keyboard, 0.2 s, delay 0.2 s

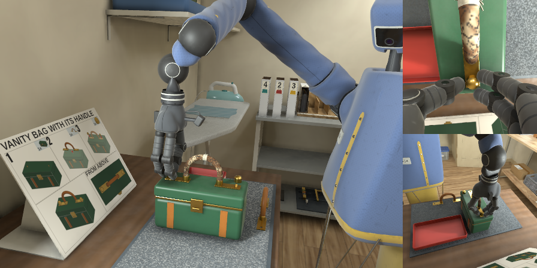R -66 334 831, 0 100 -1, -35 -1 -94, 15, tips 0 -19 176, 15 20 178, -15 16 177. Camera 496, 1 27 96, 100 -5 0

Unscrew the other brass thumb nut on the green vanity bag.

> d1 s1 e16 x5 thumb 0 2 0 index 0 -2 0 middle 0 -2 0
